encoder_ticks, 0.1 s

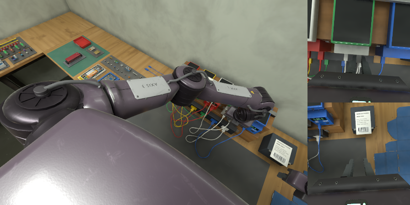R joints 59 83 -80 119 -55 -24 118, 429 -344 1014, 34 0 -94, 0 -100 0, 28. L joints 71 -16 -100 34 -59 -21 137, 590 -103 939, 33 0 -94, -2 -100 0, 14. Torso joints 891. Base. Camera 105 40 1587, 40 33 -85, 63 -78 0
2716,2994,1140,3405,1423,1779,3390,28,2860,1864,905,2440,1373,1811,3610,14,891,0,0,2048

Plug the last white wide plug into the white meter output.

2716,2990,1140,3399,1421,1781,3389,28,2856,1842,901,2384,1390,1826,3581,0,891,0,0,2048
